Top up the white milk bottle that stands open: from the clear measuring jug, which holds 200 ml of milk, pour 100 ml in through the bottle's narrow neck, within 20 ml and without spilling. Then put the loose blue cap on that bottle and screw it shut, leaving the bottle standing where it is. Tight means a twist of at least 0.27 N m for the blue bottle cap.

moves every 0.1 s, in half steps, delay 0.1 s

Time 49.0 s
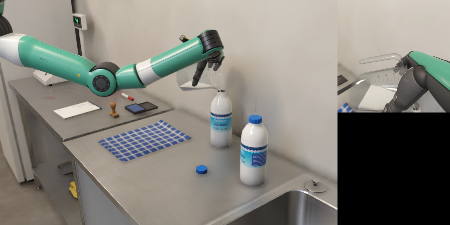C521 R529597591477585547559473576110t521491653i529620654m505624655

R491506504491500486500
R493506505491500486500
R494506503491500486500
R495504502495500488500
R496504500497500494500
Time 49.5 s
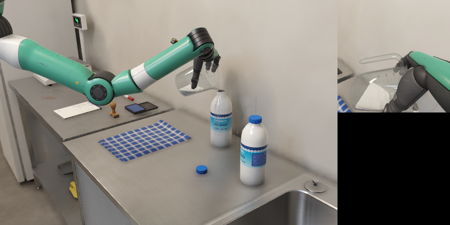C521 R528599592490591540555472579110t521491653i529620654m505624655

R497500501497498496500
hold
R500498500t499534504i500484502m501480501
hold
hold
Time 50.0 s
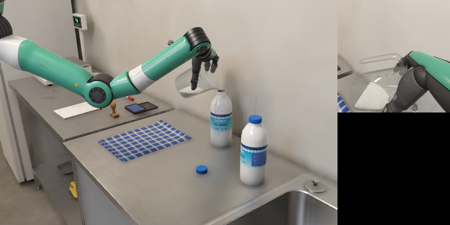C521 R527600592494592538553471580110t521491653i530620654m505624655

hold
hold
hold
hold
hold
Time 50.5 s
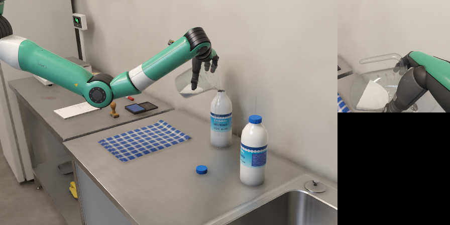C521 R527600592493592538553471580110t520491653i530620654m506624655

hold
hold
hold
hold
hold
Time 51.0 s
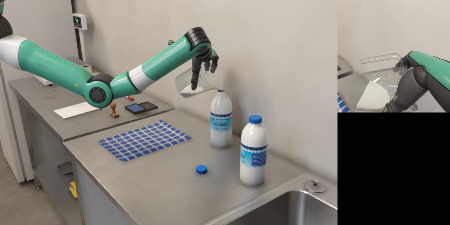C521 R527600592493592538553471580110t520491653i530620654m506624655

hold
hold
hold
hold
hold
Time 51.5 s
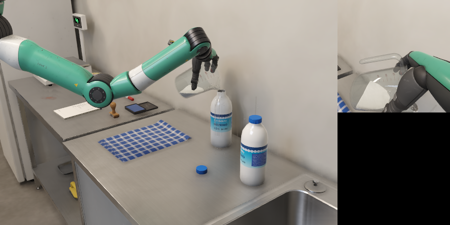C521 R527600592493592538553471580110t520491653i530620654m506624655

Rt501534504
hold
hold
R496496503499500497500
R491494504497502494500
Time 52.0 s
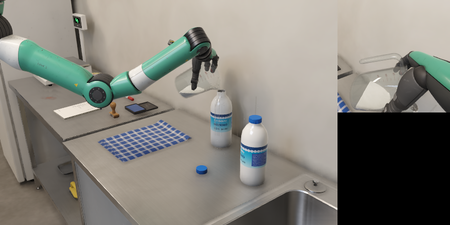C521 R527600592493592538553471580110t521491653i530620654m506624655

R480490503493502487500
R468488501491500484500
R453488500488498480500
R440490493488498480500
R436496479488498480500
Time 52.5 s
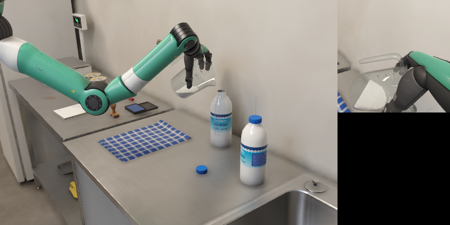C521 R521598592507595531550470581110t521491653i530620654m506624655

R441502462488496480500
R453512443489496478500
R466522427488494476500
R476530414485494474500
R483534405485494474500
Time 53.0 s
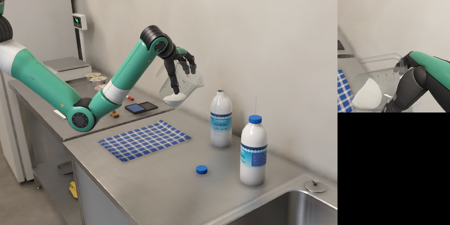C521 R508600580528594520541469586110t521491653i530620654m506624655

R486536399485494474500
R485536401486494472500
R481536404485494474500
R479536405485494476500
R475538407491494479500
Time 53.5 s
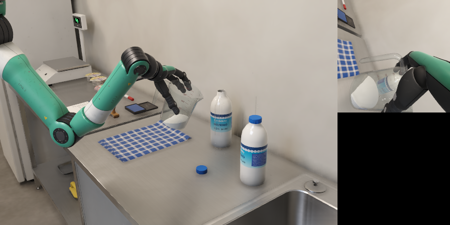C521 R504609553552585510527473592110t522491653i530620654m506624655

R469540409493494483500t498535504
R464542410493494487500
R460542410492494489500
R459542412494492490500
R460544413497492489500
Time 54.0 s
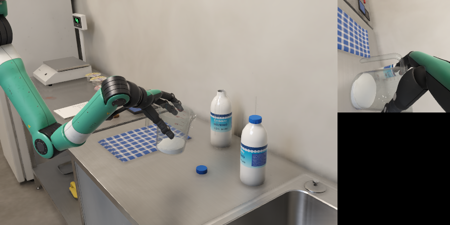C521 R496620527565576508517476595111t522491653i530621654m506624655

R460544413495494488500
R459542415494494490500
R465544425495494493500
R472546437497494494500
R481542458497496496500
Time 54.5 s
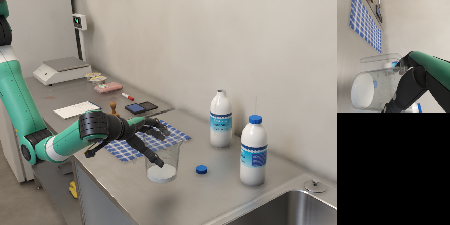C521 R485632504572568510507478597111t522491653i530621654m506624655

R490538476496500498500
R494532490
R497526496
R500516500
R502506501500500500500
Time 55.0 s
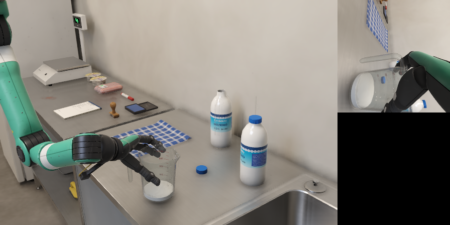C521 R482643498574566510505479598111t522491653i530621654m506624655

R500502500
hold
hold
hold
Rt499517503i500492501m500489500
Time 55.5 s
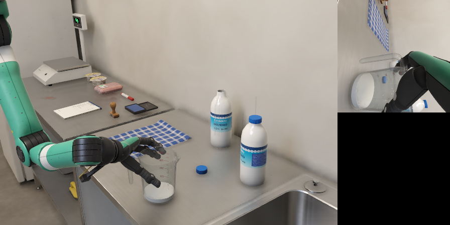C521 R482644498574566510505479598111t521491653i530621654m506624655

Rt501500500i500499500m500499500
Rt500499499i500501500m500501500
Rt500499499i500501500m500502500
Rt499499499i500502500m500502500
Rt499497499i500503501m500503500
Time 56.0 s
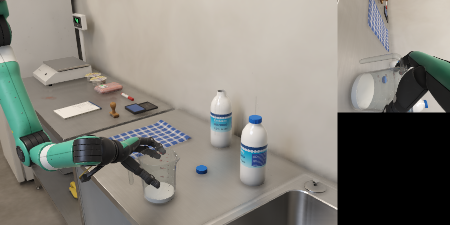C521 R482644498574566510505479598115t522489652i530623654m506626655

Rt500493495i500511498m500509496
Rt499485493i499520492m500512494
Rt500489494i499518491m500511494
Rt500494498i500508495
Rt501500500i500499499
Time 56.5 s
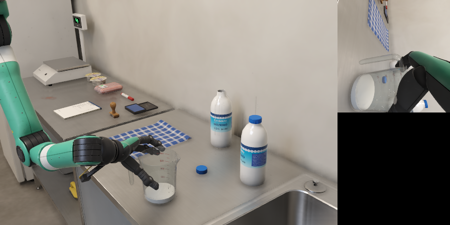C521 R482644498574566510505479598119t520477646i530641648m506638650

hold
R500492500i500498501
R500478500
R500458500t500499499i500501500m500501499
R500440500
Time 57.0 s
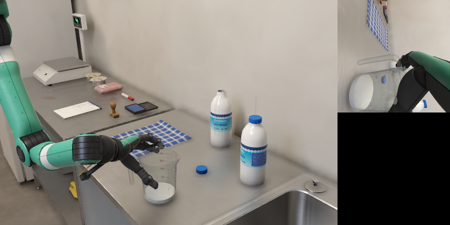C521 R482642498574566510505479598119t522477646i530640647m506640649

R500430500t500498499i500501499m500502499
R502428501
R502436501
R500452500
R500470500
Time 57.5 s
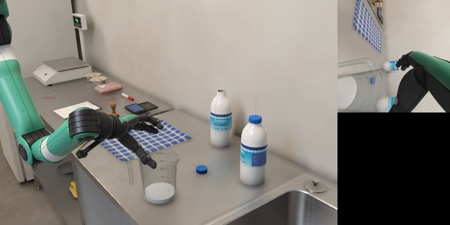C521 R482624498574567510505479598119t522475645i530641647m506642648

R500488500
hold
hold
hold
Rt500502502i501497503m501498501
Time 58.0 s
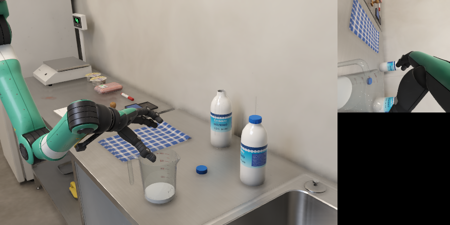C521 R482620498574567510505479598119t522475645i530641646m506642648

Rt500507505i502491506m502494504
Rt500510506i503489507m503490506
Rt500511506i503491505m502490506
Rt500507503
Rt500503501
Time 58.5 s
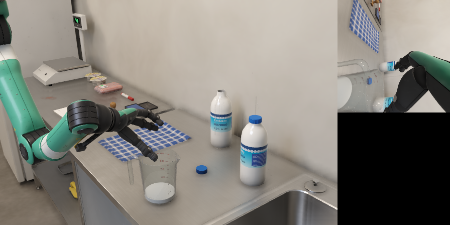C521 R482620498574566510505479598119t521483651i533632653m509633653

hold
hold
R506498506499500502500
R514496512497500505500t500504501i500498500m500497500
R524494522497500510500m500496500
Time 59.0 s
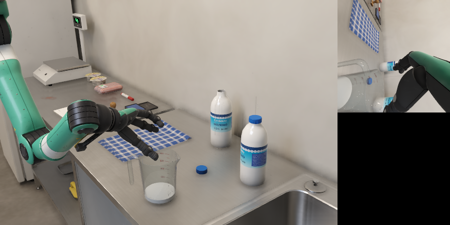C521 R483620498574567510505479598119t521486652i534628654m509630655

R534492530495502513500t500507501m500498500
R542490536494502515500t500504501i500500499m500495500
R545488538495500518500t500505501i500502499
R547490539495500518500t500504500i501503498m500495500
R547492539495502518500t500505500i501502498m500495500
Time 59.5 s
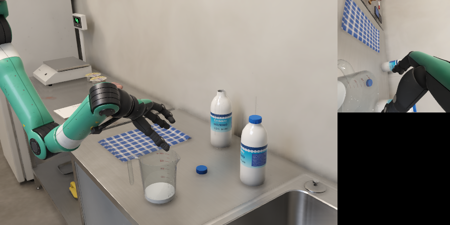C521 R492618506564576507508484598107t521493653i533618657m509624655

R547498539494502520500i501498498m500495500
R545510538495502522500t500504500i500507498m500493500
R544528537497502526500t500504500i500510498
R543546534498500529500t500507500i500509499m501493500
R541560533497500530500t500504500
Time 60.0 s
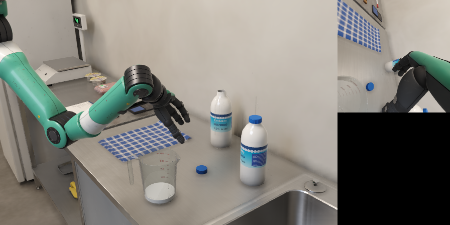C521 R504621516547588502512491599100t522500653i534625655m508616655

R541568533498502533500t500506500m500493500
R542570532498502533500m500495500
R542570532498502533500t500506500m500493500
R539566530499502531500t500508500
R536558526499502527500t500503500m500495500
